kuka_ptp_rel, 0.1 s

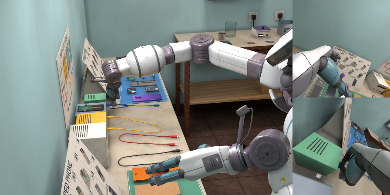R joints 132 42 -108 67 68 -92 106, 915 -472 41, -5 5 -100, 14 -99 -6, 0, tips 22 50 133, 27 68 136, 9 56 80. L joints 22 60 57 142 76 -80 88, 528 410 323, 52 -63 -57, -77 -64 0, 119, tips 21 14 152, 30 -130 154, 6 -130 154. Torso joints 283. Base. Camera 466 1207 891, 15 -89 -42, -99 -15 -3

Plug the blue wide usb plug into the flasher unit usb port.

R: PTP_REL {A1 0.04, A2 0.16, A3 0.00, A4 0.26, A5 -0.02, A6 -0.05, A7 0.09}
R: SET_index({index_x -0.5, index_y 1.5, index_z 1.1})
